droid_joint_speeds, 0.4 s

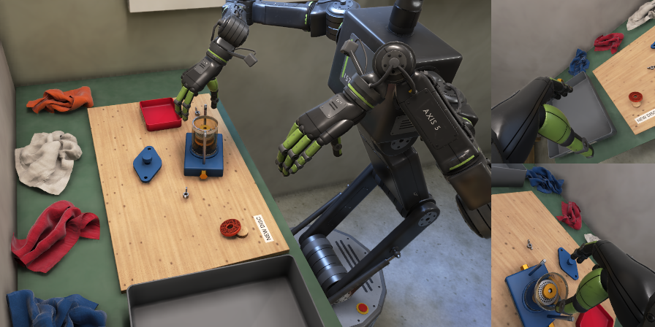R joints 77 45 -70 117 56 -79 51, 492 -118 195, 2 1 -100, 95 31 3, 81, tips 15 -2 125, 23 95 126, 7 95 125, -10 40 66, -21 40 59. L joints 96 70 -52 121 85 -103 47, 400 303 372, 0 0 -100, -100 0 0, 96, tips 15 12 123, 21 -106 124, 4 -106 125, -13 -107 122, -28 -104 102. Torso joints 459. Base. Camera 778 849 926, -31 -67 -67, -94 34 9

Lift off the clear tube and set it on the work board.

[-0.06, 0.07, -0.10, 0.18, -0.12, 0.05, 0.15, 0.16, 0.000, 0.000, 0.000, 0.000, 0.000, 0.000, 0.000, 0.000, 0.000, 0.000, 0.000, 0.000, 0.000, 0.000, 0.000, 0.00, 0.00, 0.00, -0.01, 0.00, 0.00, 0.00, 0.00, 0.000, 0.000, 0.000, 0.000, 0.000, 0.000, 0.000, 0.000, 0.000, 0.000, 0.000, 0.000, 0.000, 0.000, 0.000, -0.002, 0.000, 0.000, 0.000]
